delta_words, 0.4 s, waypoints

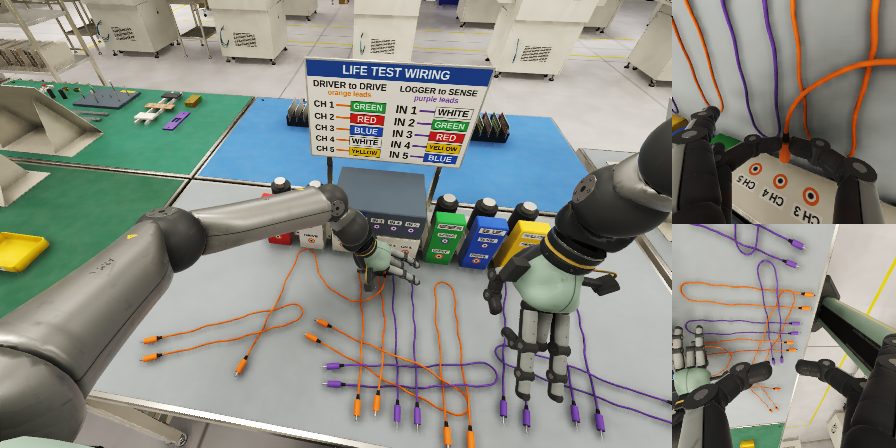R 247 439 208, -20 97 -12, 3 -11 -99, 23, tips 0 -21 129, 23 103 129, 0 20 131, -23 103 129. L 133 673 457, 44 89 10, -88 41 23, 5, tips 0 14 129, 23 -78 145, 0 -9 130, -23 -78 145. Base. Head 9 46. Camera 706, 0 72 69, 100 0 0

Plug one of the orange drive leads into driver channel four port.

R right 0 open 1t500500500i500500500m500500500r500500500 L right 4 away 15 tipaway 1 ccw 1 close 5t500492495i500503501m500513493r500502502 B500500500
